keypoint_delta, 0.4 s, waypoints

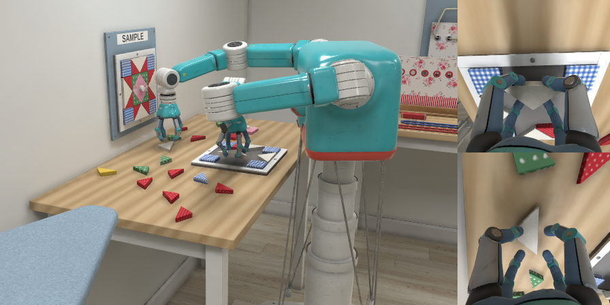R -211 490 1698, 1 100 -1, 68 -1 -73, 48, tips 0 -31 123, 31 0 123, 0 31 123, -30 0 123. L 21 490 1516, 0 100 0, -92 0 -38, 44, tips 0 26 121, 27 0 122, 0 -31 123, -30 0 123. Base. Camera 535, 0 31 95, 100 -1 0

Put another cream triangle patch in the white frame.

R497501499496499506501500499t500500501i499500499m500500500r500500500 L500500504514500504486500494t500482492i473496487m496534481r534496480 B500500500
